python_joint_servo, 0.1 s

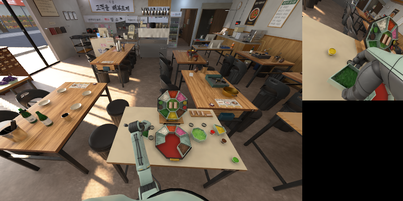R joints -55 13 105 -25 -89 40, 454 409 914, 0 1 -100, 99 17 1, 76, tips 20 9 149, 31 104 150, 8 104 150, -13 52 68. Torso joints 694. Base. Head 38 40. Camera 97 53 1684, 60 47 -64, 61 -79 0
arm.servo_j([-0.963, 0.221, 1.828, -0.441, -1.555, 0.693])
arm.gripper.move(0.076)
arm.move_thumb(0.020, 0.009, 0.149)
arm.move_index(0.031, 0.104, 0.150)
arm.move_middle(0.008, 0.104, 0.150)
arm.move_ring(-0.013, 0.052, 0.068)
torso.move(0.694)
base.move(0.000, 0.000, 0.000)
head.move(0.662, 0.698)

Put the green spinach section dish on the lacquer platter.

arm.servo_j([-0.891, 0.148, 1.926, -0.457, -1.597, 0.702])
arm.gripper.move(0.061)
arm.move_thumb(0.020, 0.024, 0.148)
arm.move_index(0.031, 0.096, 0.150)
arm.move_middle(0.008, 0.096, 0.149)
